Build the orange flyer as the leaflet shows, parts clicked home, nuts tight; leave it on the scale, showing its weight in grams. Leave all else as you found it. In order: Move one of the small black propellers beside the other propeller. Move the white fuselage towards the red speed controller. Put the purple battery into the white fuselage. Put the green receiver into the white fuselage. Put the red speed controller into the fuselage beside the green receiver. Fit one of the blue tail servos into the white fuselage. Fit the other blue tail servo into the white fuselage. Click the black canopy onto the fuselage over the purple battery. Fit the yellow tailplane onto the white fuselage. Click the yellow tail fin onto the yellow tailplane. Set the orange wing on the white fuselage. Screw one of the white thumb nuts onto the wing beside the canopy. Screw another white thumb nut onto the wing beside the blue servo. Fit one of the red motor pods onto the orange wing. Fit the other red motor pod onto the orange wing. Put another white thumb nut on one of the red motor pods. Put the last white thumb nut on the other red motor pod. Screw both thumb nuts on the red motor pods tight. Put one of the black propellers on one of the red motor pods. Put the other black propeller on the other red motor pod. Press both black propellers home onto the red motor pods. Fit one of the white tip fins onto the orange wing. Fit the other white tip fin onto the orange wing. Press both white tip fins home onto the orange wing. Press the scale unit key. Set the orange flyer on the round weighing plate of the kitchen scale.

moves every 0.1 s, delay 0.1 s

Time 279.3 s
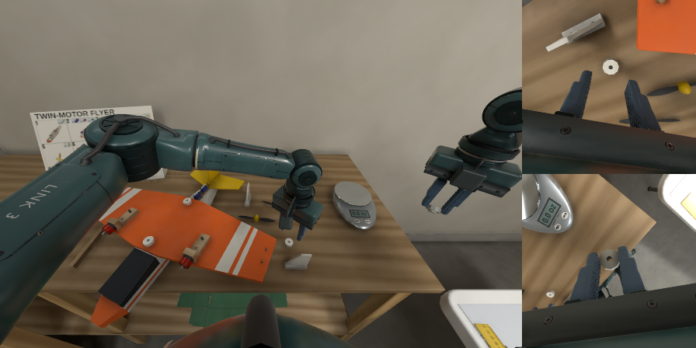C537 R600577323500600500575500433024e634531257 L523608327500600500422500562042e451533315 E500538

L500512500
L500506500
L500502500
hold
hold
L500509500
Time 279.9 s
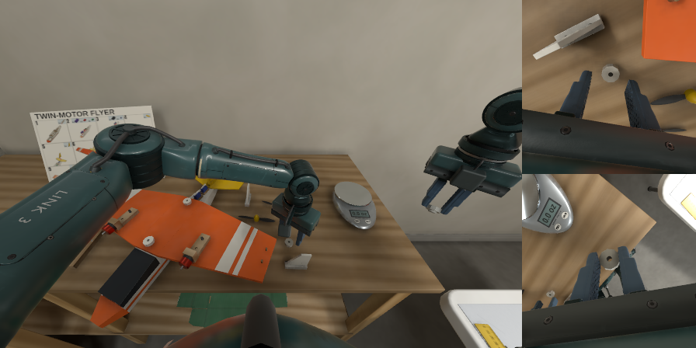C537 R600577323500600500575500433024e634531257 L523613327500600500422500562042e452537315 E500538

L499519501e502508500
L499522500e502509500
L500517500e503507500
L500509500
R500499500
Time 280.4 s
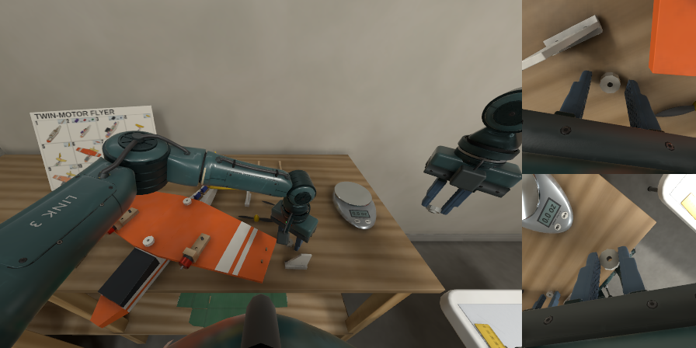C537 R600577323500600500575500433024e634531257 L522620327500600500422500562042e453540315 E500538

L500500500
L500500500500500499476
hold
hold
hold
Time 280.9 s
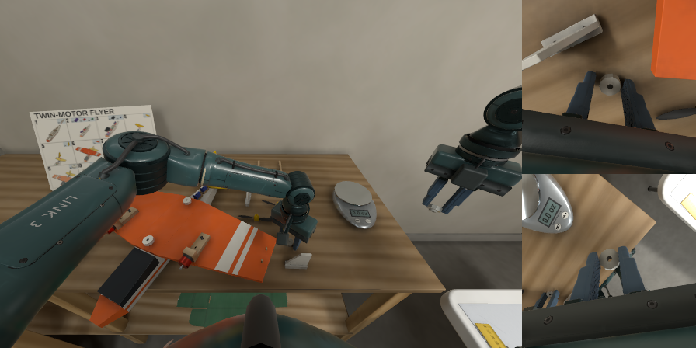C537 R600576323500600500575500433024e634531257 L522621327501600500422500562029e452540315 E500538

hold
hold
L500500500500500500493
hold
L500500500500500500504
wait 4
R499489500e499493501 L500490500
R496481500500499500500 L500479500
R481483500503491498500 L500464500
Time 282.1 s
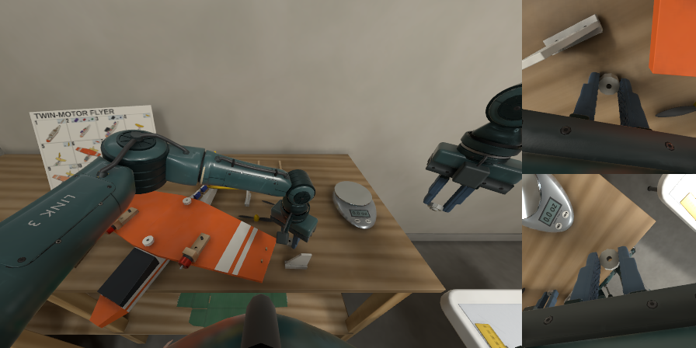C538 R600574323500600500575500434024e634531257 L522618327501600500422500562024e452540315 E500538

R465494502505483496500 L499455500
R454502505507477495500 L492449500
R450507509508476496500 L484452501500497501500
R449509514508476497500 L476463502500486501500e475474496
R449509518508477497500 L470476502499474500500
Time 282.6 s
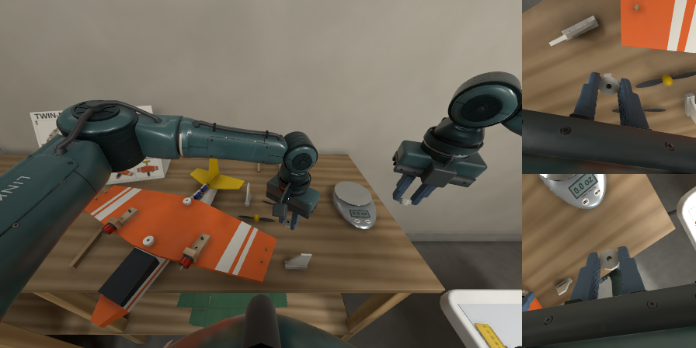C537 R579573326505599512593500462024e631525265 L518595327500600501420500559024e446528314 E500538

R449508519508477498500e480487533 L462488502499468500500
R448507518508478499500e478488532 L456496503500467500500
R447507515508479500500e476490531 L453499503500467500500
R446507511508479501500e474493530 L452500503500467500500
R446507508508479501500e474495528 L452500503499467500500
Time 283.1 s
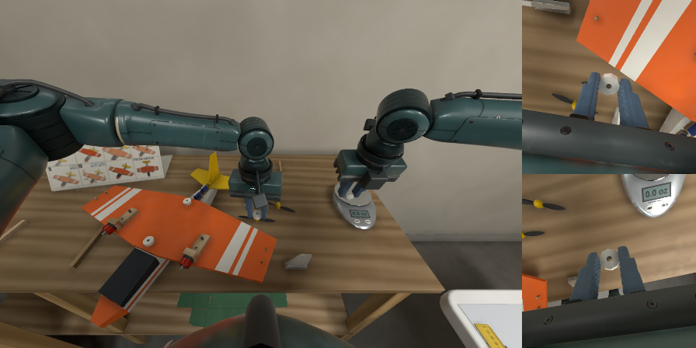C537 R552577334500596527600500502024e620519283 L497591328501600501400501506024e427521311 E500538

R446507505508480501500e473496527 L452500504499467501500
R445508502507480502500e472498526 L452500503500467501500
R445507499507480503500e472500524 L451500503500467500500
R445507495507479503500e472502522 L452499503500467500500
R445507492508479503500e471504521 L452500503500467500500
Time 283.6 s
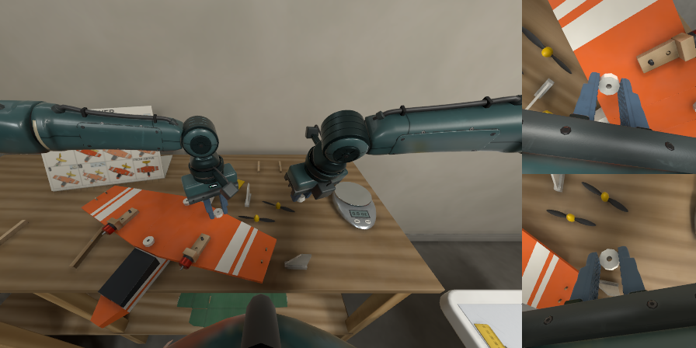C537 R526580335487592536594500534024e605517297 L474591330500600501411500454024e406520302 E500538

R445508488507478504500e472505519 L452500503500467501500
R445507485506477505500e473506517 L452500504500467500500
R446508481506477506500e474510516 L452500503500467500500
R448508479506476507500e475511514 L452499503500468500500
R449508475506475508500 L452500503500468500500
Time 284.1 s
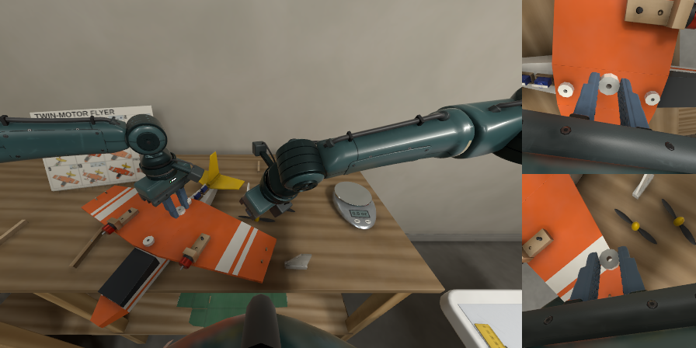C537 R494584327462585537570500571024e590520307 L446591331500600501458501409024e389522288 E500538

R450509472505474508500 L452500504500467500500
R450509470505473509500 L452500504500467500500
R452509471504473509500 L452499503499467501500
R458509474503475509500 L452500503499468501500
R466509479502479508500 L453500503500468500500e489505479
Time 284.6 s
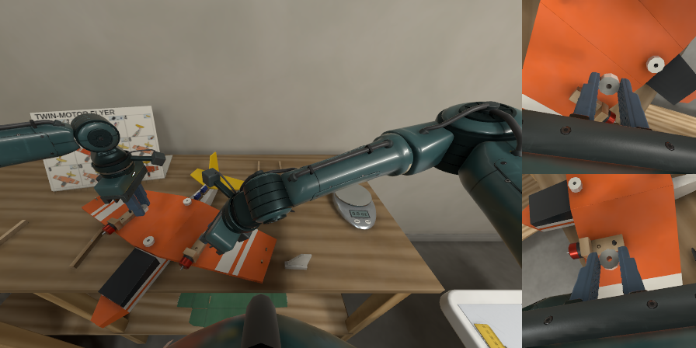C537 R468589312436574520530500595024e577528313 L421591333500600500517500401024e378526274 E500538

R479512487501488505500 L458500503501471500500e491505482
R492513494 L466501503501475500500e493503485
R499509499500499500500 L478507502500485501500e497503494
L490512501500494501500
L498510500
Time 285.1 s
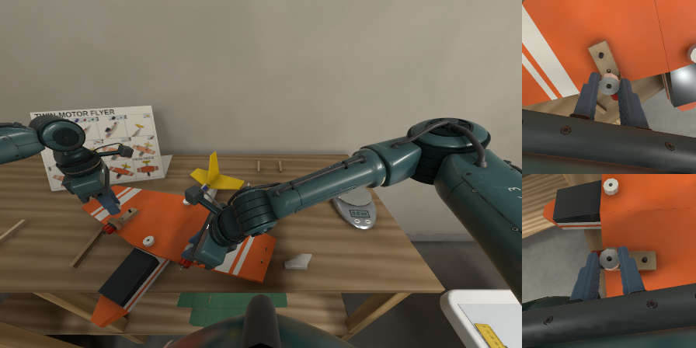C537 R461594307429570510514500599024e571534315 L404592334499600500555500417024e374528266 E500538

R500500500
hold
L500500500
R500500501
R502500507500501500500
R503499514 L501500501
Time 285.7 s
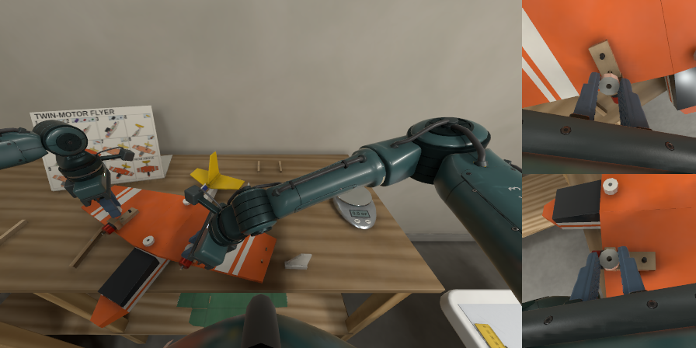C537 R461594308429570510515500599024e571534315 L404594334499600500555501417024e374529266 E500538

R505499520500501500500 L504500508
R505499521500502500500 L507501515
R504501519 L506504515
R503502513 L504507510
R501504506 L502507505500501499500
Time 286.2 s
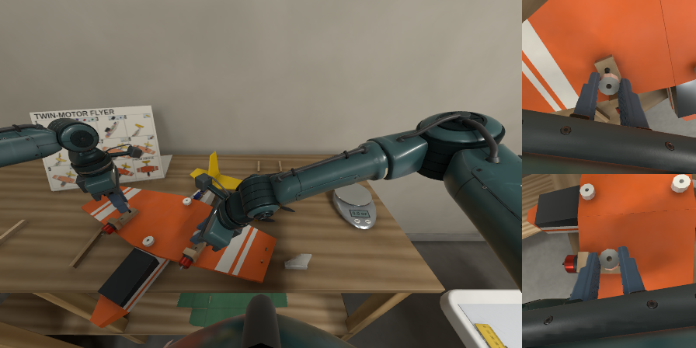C537 R463594317430570512517500599024e573532314 L406595339499600500555501417024e376528271 E500538

R500505501 L501506502
R500506500 L500505500500500500500
R500506500 L500505500
R500506500 L500506500
R500505500 L500506500
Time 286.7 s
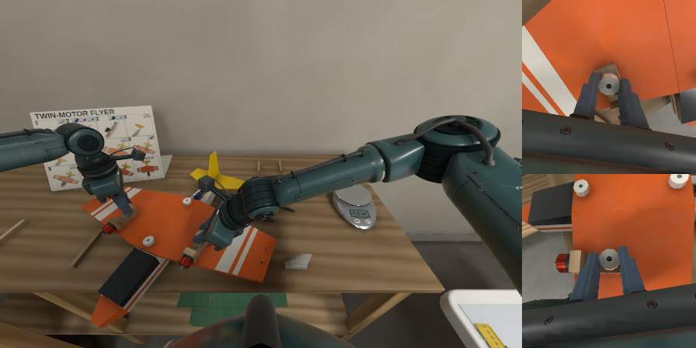C537 R463596318430570512517500599024e573533314 L406598340500600500555500416024e377529272 E500538

R500504500 L500505499
hold
R500502500
hold
R500500500500500500500
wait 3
R500500500500500500511
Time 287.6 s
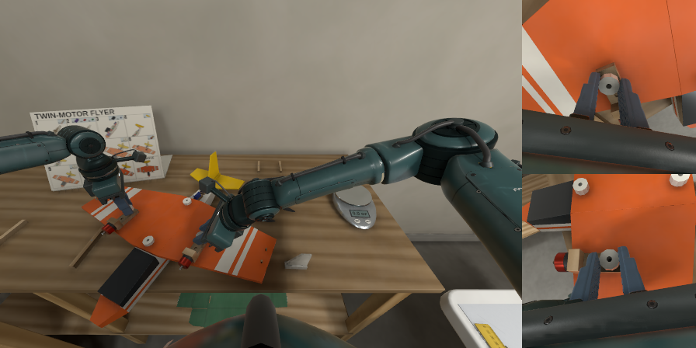C537 R463597318429570512517500598023e573534314 L406599340499600500555501416024e377529273 E500538

hold
hold
hold
hold
R500501500500500497500
R500503500499500494500
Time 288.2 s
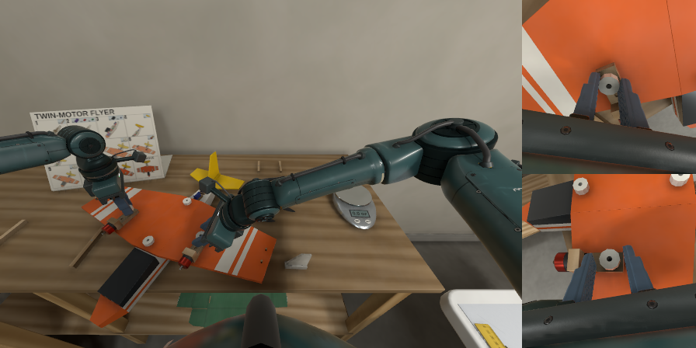C537 R463597318429570512517500599034e573534314 L406599340499600500555501416024e377529272 E500538

R500503500498500490500
R500502501498500486500
R501502501497500483500
R501502500497500481500
R501502499497500481500
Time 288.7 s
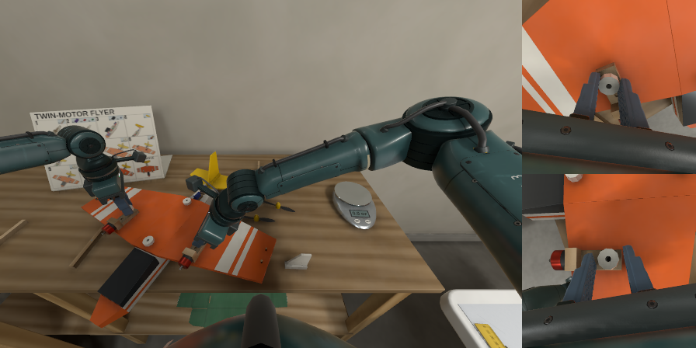C537 R463598318444583510517500599034e564526314 L406599340499600500555501416024e377529273 E500538

R501501500497500480500
R501501500496500480500
R500500500497500481500e466492494
R501500500497500482500
R501499500497500483500
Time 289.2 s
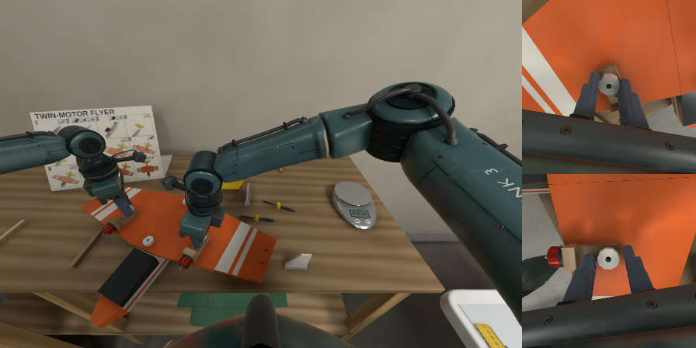C537 R463599318476597504517500599034e548522312 L406599340499600500555500416024e377529272 E500538

R500499500498500486500
R500500499499500490500e483507497
R501500500499500493500e490512500
R501500500499500496500
hold
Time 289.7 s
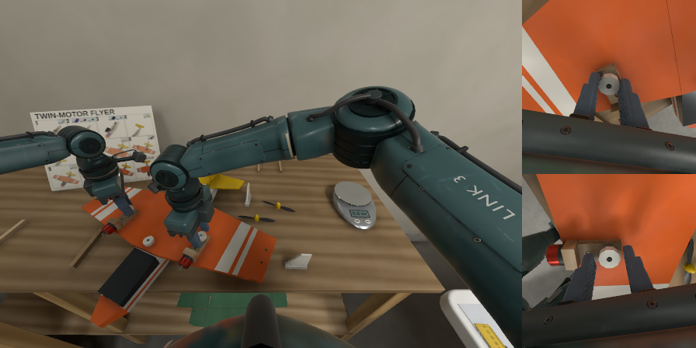C537 R464599318499600500516500599034e537524310 L406599340500600500555500416024e377529273 E500538

hold
R499501500501524500484
R499501500501548500500 L500501500500504500500
R500500500501560501500e498493498 L500501499500525500500
R500500500501561501500 L500501499500547500500
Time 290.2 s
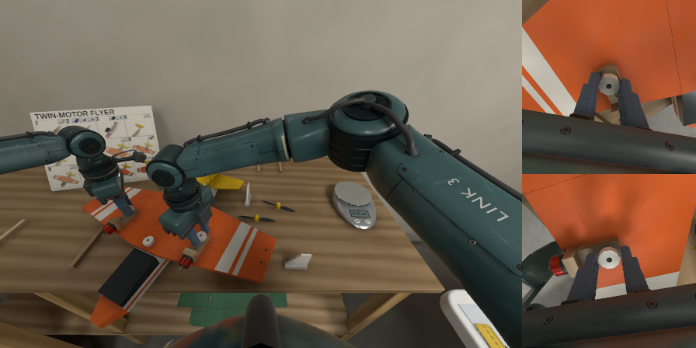C537 R464600318501600500547500588024e535525310 L406599340499600500553500415024e377529273 E500538

R500500500502561500500e497489496 L500501499500559500500
R499500500502561500494 L500501500500562500500
R499500501502561501500e496489496 L500501500500562501500e501500500
R500500501501562501500 L500501500500562501500
R500500501501562501500e496488495 L500501500500562500500
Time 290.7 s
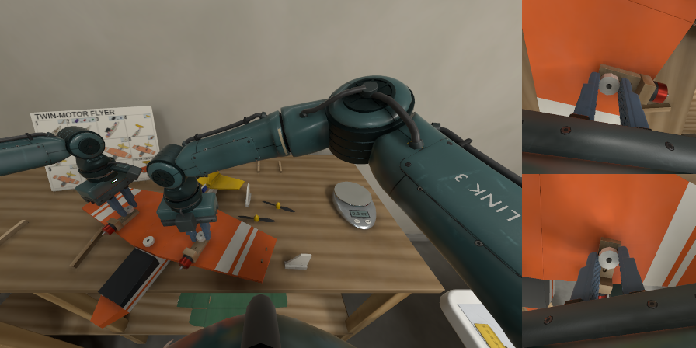C537 R464600318500600500600500499023e534520308 L406600340500600500459500409024e376530272 E500538

R499500501502561501500e498495498 L499501500500562500500
R499500501502561501500 L499501500500562500500
R500500501501561501500 L500501500500562501500
R500500501502561501500e499499499 L500501500501562500500e499500500
R500500501502561500500 L500501501501562500500
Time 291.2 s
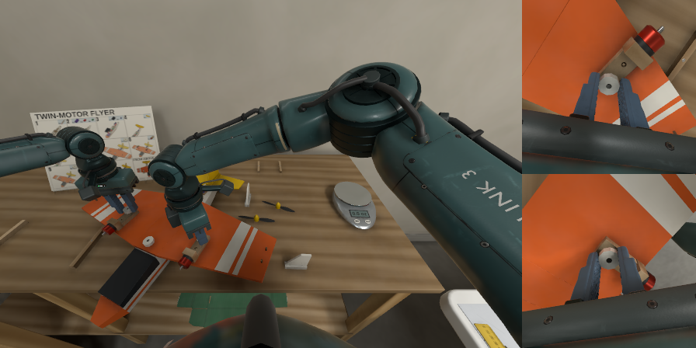C537 R464600318500600499544500410023e533517307 L406600339500600500400500496024e376531272 E500538

R500500501502561501500e500502501 L500501501500562501500
R500500501502561500500 L500501501500562501500
R500501501502561500500e500501500 L500501500501562500500e500500500
R500501501502561500500 L500501500501562500500
R500501501502561501500e499500500 L500501500501562501500
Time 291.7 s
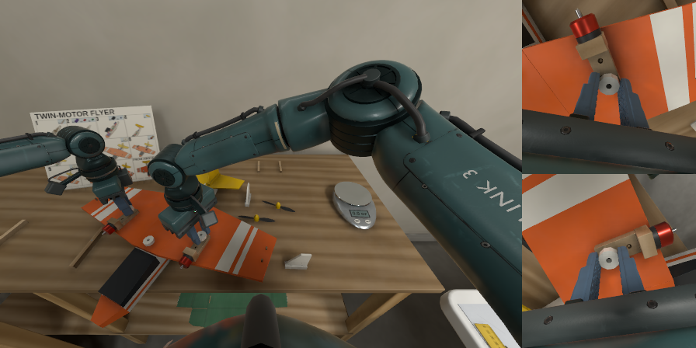C537 R464600318500600500441500420023e533517307 L406600340501600499452501588024e376531272 E500538

R500500500502561500500 L501501500500562501500
R500500500502561500500e500501500 L501501500500562500500
R500500500502562500500 L501501500500562500500e500500500
R501500500502562500500e501502501 L501501500501562500500
R501500500501561500500 L501501500501562500500
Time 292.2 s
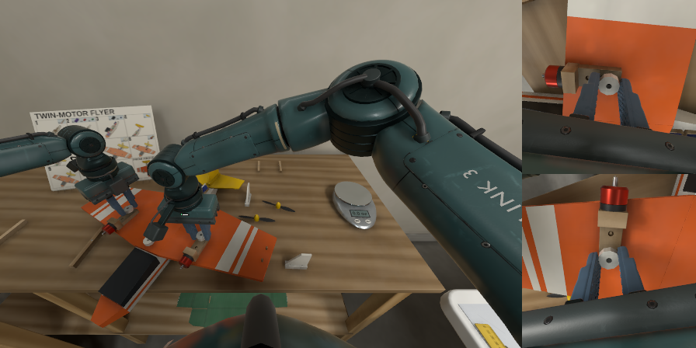C537 R464600318500600500401500516023e533516307 L406599340500600499557501582024e376532273 E500538

R500500500501561501500 L500501500500561500500
R500500500502553500512 L500501500500553500510e500501500
R500500500501512500500 L500501500500512500500
R500500500500467500500 L500500500500468500500
R500501500499443500500e505510506 L500500500500443500500e501497500
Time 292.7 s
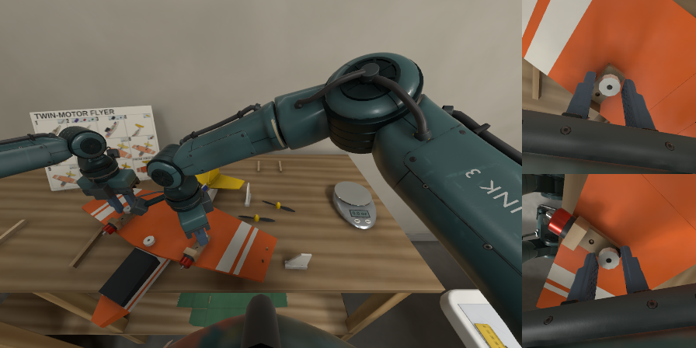C537 R464599318501600500445500584033e532515306 L406600340500600499599500513034e376532273 E500538

R500500500499438499500 L500500501500438500500
R499499500499437499500e504509504 L500500501500437499500
R500500500498437499500 L500500500500437499500
R500500501498437499500e504510504 L499500500500437500500e500498499
R500500501498437499500 L499500500500438500500
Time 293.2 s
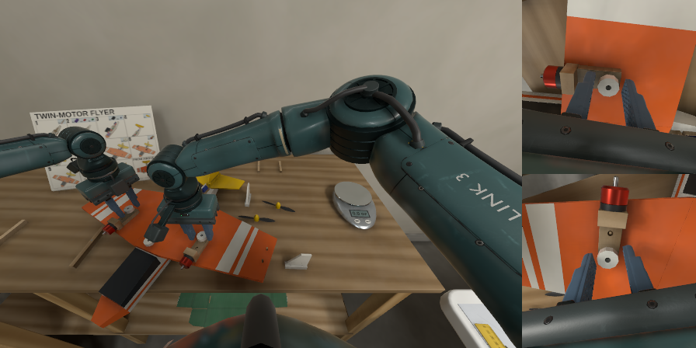C537 R464600318500600500400500492035e535521309 L406600340501600499536500593034e376532272 E500538

R499499500499438500500e503508503 L500500500500438500500
R500500499499438500500 L500500500499437500500
R500500499499437499500e502507502 L500500500499437500500e501497501
R500500500498437499500 L500500500500437499500
R499500500498438499500e501505501 L500500500500438500500
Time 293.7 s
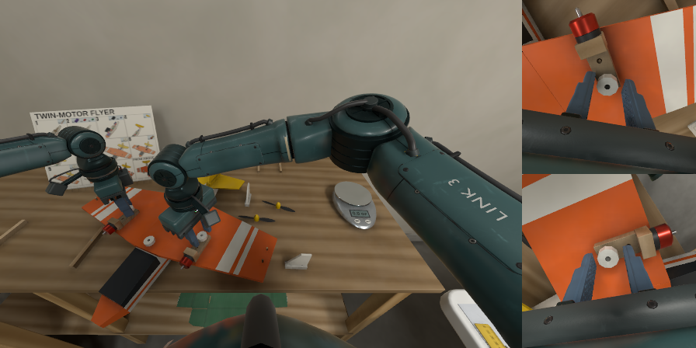C537 R464599318500600500464500407035e537526311 L406600340500600499432501573034e376531272 E500538

R500500500499438499500 L500500499500438500500
R500500500499437500500 L500500500500438500500e500496499
R500500500499437500500 L500500500500437499500
R500500500499438499500e501506501 L500500500500437499500
R499500499499438499500 L500500500500437500500
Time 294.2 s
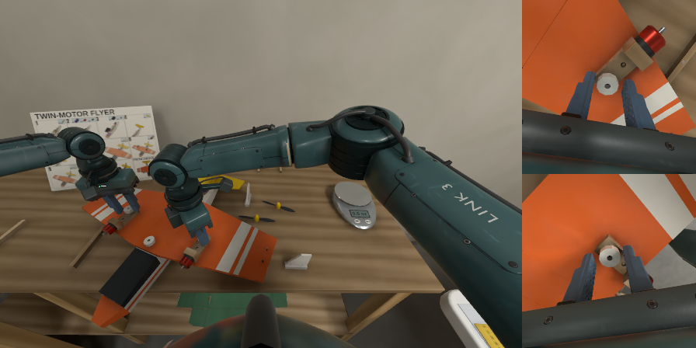C537 R464599318499600500569500427035e538530312 L406600340500600500405500470034e376530272 E500538

R499500499499437499500e499503500 L500500500500438500500
R500501500499445499484 L500500500500446500485
R500500500499487500500 L500500500500487499500
R500500500500533501500e500497500 L500500500500532500500e500498499
R500500500501558501500 L501500500500557500500
